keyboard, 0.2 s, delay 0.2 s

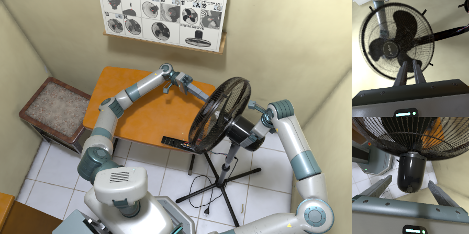R 281 1216 516, -15 98 13, 64 0 76, 128. L 105 1345 748, 74 -10 -67, 15 99 2, 20. Base. Camera 2259, -3 90 44, 100 3 0

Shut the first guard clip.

R> a2 f15 w1 L> d23 f28 w10 l2 x20
